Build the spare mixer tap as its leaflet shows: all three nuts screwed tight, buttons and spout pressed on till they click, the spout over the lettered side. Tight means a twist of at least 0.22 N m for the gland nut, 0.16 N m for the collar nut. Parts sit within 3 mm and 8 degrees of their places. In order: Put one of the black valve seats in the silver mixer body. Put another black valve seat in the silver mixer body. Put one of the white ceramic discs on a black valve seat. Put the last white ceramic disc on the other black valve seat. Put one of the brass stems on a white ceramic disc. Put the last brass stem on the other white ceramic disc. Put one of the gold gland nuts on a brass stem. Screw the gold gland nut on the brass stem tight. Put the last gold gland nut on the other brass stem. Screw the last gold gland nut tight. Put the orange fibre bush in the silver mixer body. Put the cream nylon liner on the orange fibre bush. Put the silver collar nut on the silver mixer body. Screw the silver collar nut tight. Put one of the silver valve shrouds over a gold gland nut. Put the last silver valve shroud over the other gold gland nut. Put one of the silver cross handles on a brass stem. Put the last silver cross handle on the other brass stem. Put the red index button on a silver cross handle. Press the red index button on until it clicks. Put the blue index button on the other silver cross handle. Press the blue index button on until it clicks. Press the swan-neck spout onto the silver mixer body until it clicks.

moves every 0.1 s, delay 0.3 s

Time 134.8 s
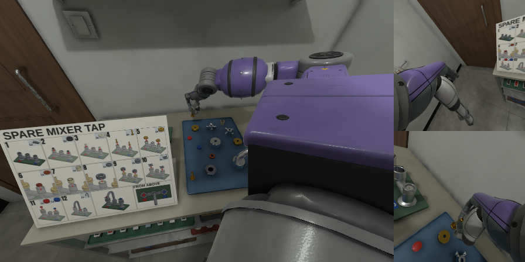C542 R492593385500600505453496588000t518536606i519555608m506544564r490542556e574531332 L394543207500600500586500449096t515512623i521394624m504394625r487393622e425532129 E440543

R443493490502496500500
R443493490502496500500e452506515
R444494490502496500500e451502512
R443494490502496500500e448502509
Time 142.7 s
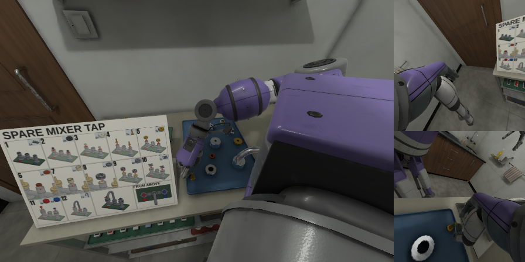C542 R495608313500600500441500419009t517530606i518564608m507544574r490540566e575534331 L394542207500600500586500449096t515512623i521394624m504394625r487393622e425532129 E440543

R500513500
R500516500
R501514499
R501511500
R500507500
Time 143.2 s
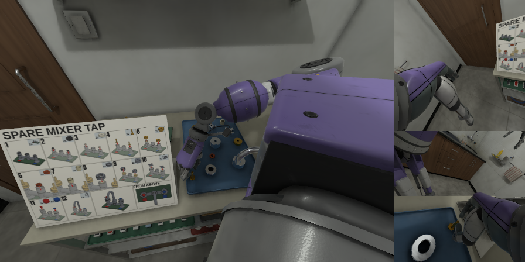C542 R495612313500600500441500419009t517530606i518564608m507544574r490540566e574535332 L394542207500600500586500449096t515512623i521394624m504394625r487393622e425532129 E440543

hold
R500501500
hold
Rt500505500i501495500
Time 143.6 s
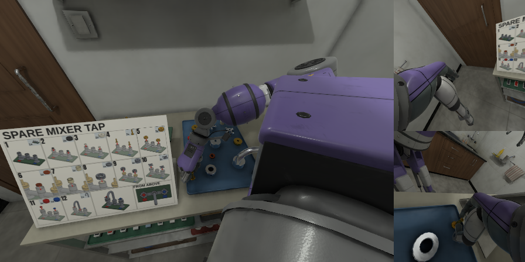C542 R495615313500600500441500419009t517530606i518564608m507544574r490540566e573535333 L394542207500600500586500449096t515512623i521394624m504394625r487393622e425532129 E440543

hold
Ri500495500
Ri500495500
Rt500501500i500495500
Rt500502500i501494499
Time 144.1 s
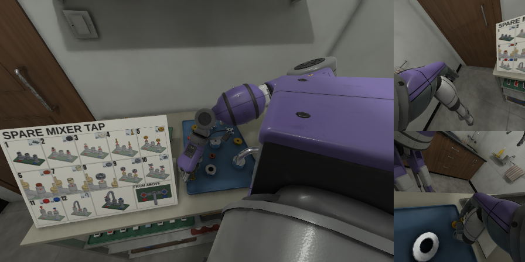C542 R495615313500600500441500419003t517534606i519560608m507544574r490540566e573535333 L394542207500600500586500449096t515512623i521394624m504394625r487393622e425532129 E440543

Rt500499499i500498498
Rt501502498i501497497m500500498r500500498
Rt501503498m500500497r500500497
Rt501504498i501497499m500500497r500500497
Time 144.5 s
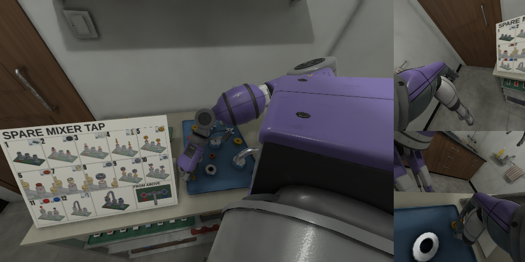C542 R495615313500600500441500419000t517535607i519555609m507544574r490540566e573535333 L394542207500600500586500449096t515512623i521394624m504394625r487393622e425532129 E440543

Rt500504499i500496499m500500497r500500497
Rm500500497r500500497
Rt500504499m500500497r500500497
Ri501496498m500500497r500501497
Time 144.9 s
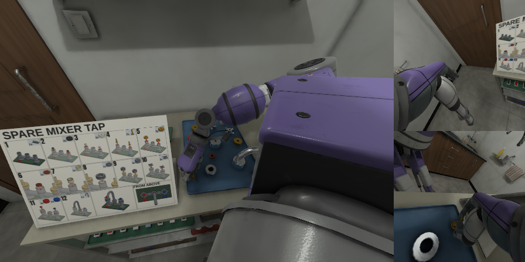C542 R495615313500600500441500419000t518535605i519555608m507544571r490540563e573535333 L394542207500600500586500449096t515512623i521394624m504394625r487393622e425532129 E440543

hold
R500498500m500500497r500501498
R500494500
R501486504500502500500
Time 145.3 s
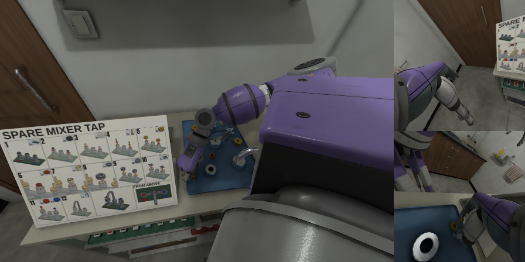C542 R495615313500600500441500419000t518535606i519555608m507544567r490541559e573535333 L394542207500600500586500449096t515512623i521394624m504394625r487393622e425532129 E440543

R502477512500504500500m500501498r500501499
R503474523500508501500
R504478533500513502500e516502487
R506483541500517502500e516503486
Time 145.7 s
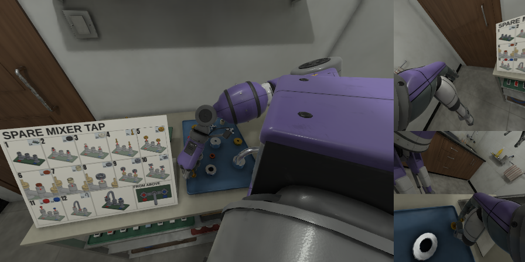C542 R496611314500600500440500420000t518535606i519555608m507544565r490542557e574534332 L394542207500600500586500449096t515512623i521394624m504394625r487393622e425532129 E441543

R507485549500518502500e511502490
R506486554500519501500e505501495
R503486556501519501500e500501500
R496487554501519502500
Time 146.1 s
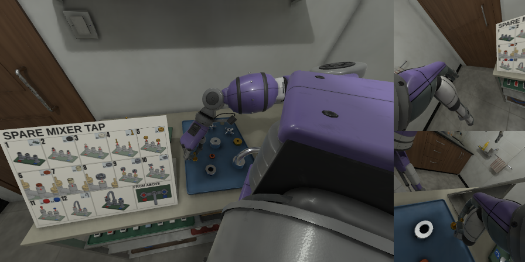C542 R497603328498600500425499433000t518535606i519555608m507545563r490542557e581535327 L394543207500600500586500449096t515512623i521394624m504394625r487393622e425532129 E440543

R487485551502520502500
R476486544501520502500
R466485538501520502500
R457486530501519502500
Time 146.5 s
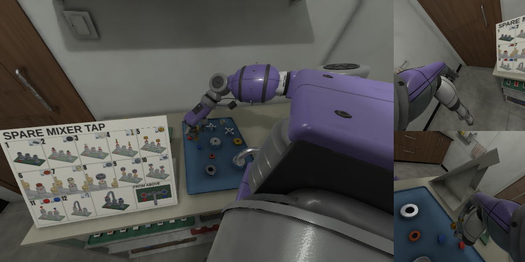C542 R497597351495600502410497456000t518535606i519555608m507545563r490542557e581535326 L394543207500600500586500449096t515512623i521394624m504394625r487393622e425532129 E440543

R449486523502519502500
R446488517502519502500
R447490514502520502500
R451495512501518502500
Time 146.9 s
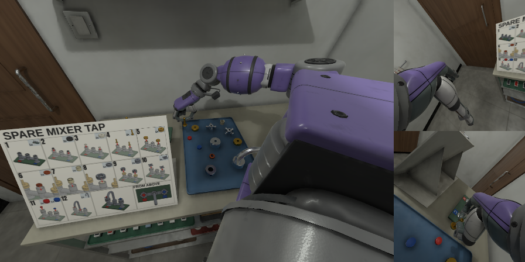C542 R483591366494600504402495482000t518535606i519555608m507545563r490542557e573534333 L394543207500600500586500449096t515512623i521394624m504394625r487393622e425532129 E440543

R455500510501516502500
R465508507501512502500
R479514503501508501500
R491515500501504501500
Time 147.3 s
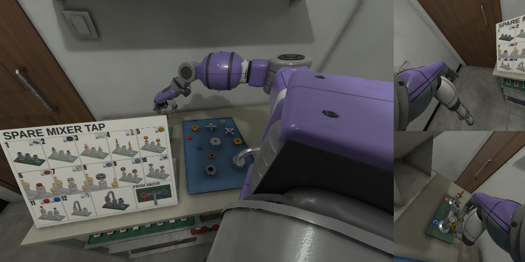C542 R462588372493600506401493508000t518535606i519555608m507545563r490542557e559533340 L394543207500600500586500449096t515512623i521394624m504394625r487393622e425532129 E440543

hold
R500503499
R500501500
hold
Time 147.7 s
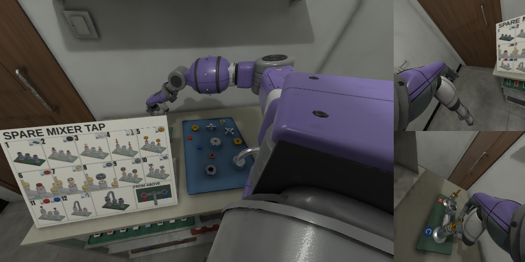C542 R455593374493599508402491518000t518535606i519555608m507545563r490542557e551534343 L394543207500600500586500449096t515512623i521394624m504394625r487393622e425532129 E441543

hold
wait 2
R500502499
R499503499
R499505500
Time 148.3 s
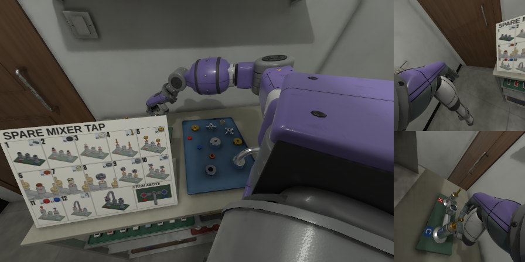C542 R455593374492599508402491518000t518535606i519555608m507545563r490542557e551535343 L394543207500600500586500449096t515512623i521394624m504394625r487393622e425532129 E440543

R500506500
R501506500
R500505500t501503499i500497498
R500503500500501500500t500501500i500499500
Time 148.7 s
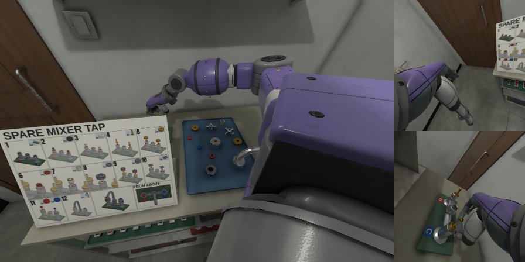C542 R454594373492599508402491518000t518535606i519555608m507545563r490542557e551535343 L394543207500600500586500449096t515512623i521394624m504394625r487393622e425532129 E440543

Rt500499500i500501500
Ri500501500
R500500500t500498500i500502500
Rt500497501i500502500
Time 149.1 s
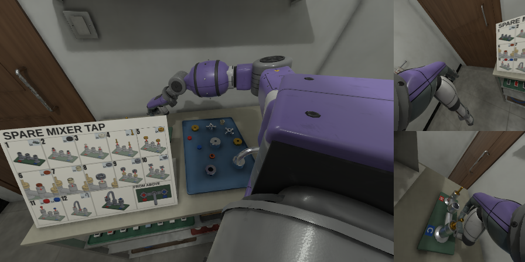C542 R454596373492599508402491519000t518535606i519555609m507545563r490542557e551535343 L394543207500600500586500449096t515512623i521394624m504394625r487393622e425532129 E440543

Rt500495501i500506499m500499502r500499501
Rt500497500i499505499m500499505r500499505
Rt500500499m500498507r500498506
Rm500499507r500499506
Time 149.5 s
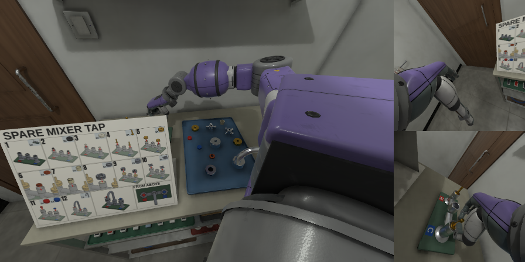C542 R455596373492599508402491519004t517532607i519558609m507545563r490542557e551535343 L394543207500600500586500449096t515512623i521394624m504394625r487393622e425532129 E440543

Rt500501500m499500505r500499504
R500499500r500500503
R500497500m500500502
hold
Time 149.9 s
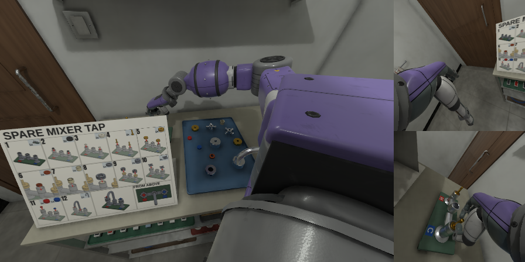C542 R454596373492599508402491519007t517531606i518562608m507543572r490540563e551535343 L394543207500600500586500449096t515512623i521394624m504394625r487393622e425532129 E440543

R500498500
hold
hold
hold
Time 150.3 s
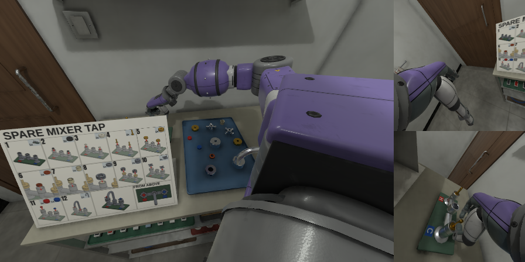C542 R454595373492599508402491519007t517531606i518563608m506543574r490540566e551535343 L394543207500600500586500449096t515512623i521394624m504394625r487393622e425532129 E440543

Rt500500501i500501502m500501501
Rt501494508i499510511m499501511
Rt501480517i501525517m498515535
Rt501466516i504535513m497543547
Rt499468508i504528504m501557535
Rt497478499i505513499m502541513
Rt497490498i503506499m502523501
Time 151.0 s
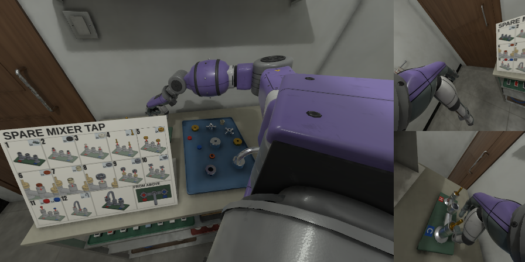C542 R454595373492599508402491519022t518523616i517576621m505545591r490540566e551535343 L394543207500600500586500449096t515512623i521394624m504394625r487393622e425532129 E440543

hold
hold
R501486501500501500500
R505473502500504499500t500502501i501497501m500497500
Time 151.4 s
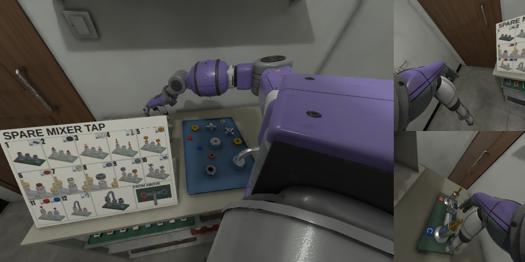C542 R454595373492599508402491519096t516489623i523604625m506601625r490540566e551535343 L394543207500600500586500449096t515512623i521394624m504394625r487393622e425532129 E440543

R519467505499509499500t500508501i501492500m500491500
R534472508497514499500t500511501i500489500m500488500
R546483511497515499500t500513501i500491499m500488500
R550495512497515499500i500490500m500488500
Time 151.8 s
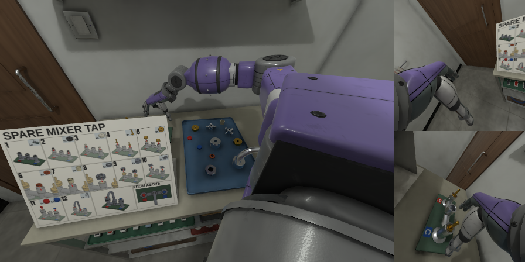C542 R455590374493599508403491521096t515488623i523603625m506605625r490540566e552534343 L394543207500600500586500449096t515512623i521394624m504394625r487393622e425532129 E441543

R551511513497516498500i500488500m500488500e533504482
R547524512497517498500t500503498i500489500m500489500e528505484 Le500501501
R543536511497517498500t500508499i500495500m500495500e522505486
R538538510497517499500t500510500i500497500m500497500e517501489
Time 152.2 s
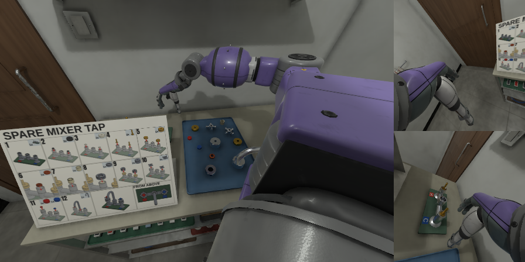C542 R472582378496600506409494541071t515504626i524589625m506589625r490540566e565533337 L394543207500600500586500449096t515512623i521394624m504394625r487393622e425532129 E440543

R533544508497515498500t500502500i500497500m500497500e510502494
R525540507498513499500t500504500i500495500m500495499r500500498e505501497
R516534504499509499500i500501500m500499500r500500501e500501501
R507524501500505499500t500504500i500500499m500499500r500500501e497501503
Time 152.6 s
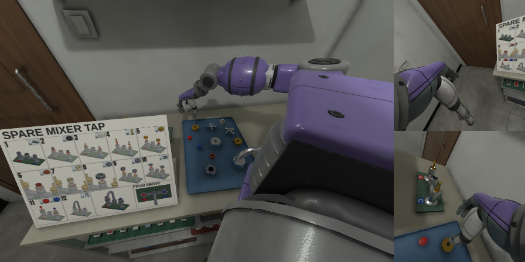C542 R491595382499600502421498562054t515511624i524579625m506580625r490540566e575534331 L394542207500600500586500449096t515512623i521394624m504394625r487393622e425531129 E440543

R501513500500502500500i500502500m500502500e497501502
hold
R500501500
hold
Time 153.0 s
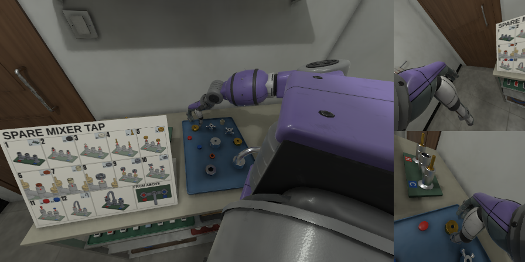C542 R498609384500600500431500572048t515514624i524577625m506577625r490540566e575535331 L394542207500600500586500449096t515512623i521394624m504394625r487393622e425531129 E440543

hold
R499506501
R499513502
R499516502
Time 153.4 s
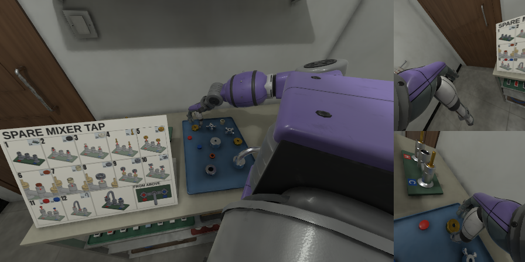C542 R498610384500600500431500572048t515515624i524578625m506578625r490540566e575535331 L394542207500600500586500449096t515512623i521394624m504394625r487393622e425531129 E440543

R500514501
R500511500
R500508500
R500504500
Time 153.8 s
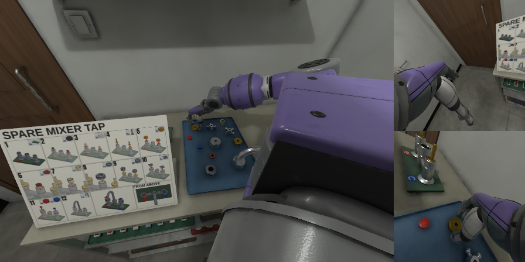C542 R498615385500600500431500572048t515515624i524578625m506578625r490540566e573535332 L394542207500600500586500449096t515512623i521394624m504394625r487393622e425531129 E440543

hold
hold
Rt500503500i500497500m500498500
Rt500505500i500495500m500496500
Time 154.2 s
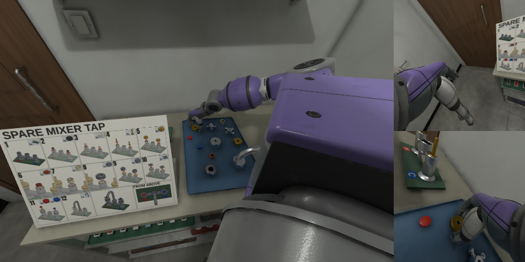C542 R498617385500600500431500572048t515516624i524578625m506578625r490540566e572535333 L394542207500600500586500449096t515512623i521394624m504394625r487393622e425531129 E440543

Rt500505500i500495500m500496500
Rt500505500i500495500m500496500
Rt500504500i500495500m500496500
Rt500504500i500495500m500496501
Rt499500500i500500499m500496501
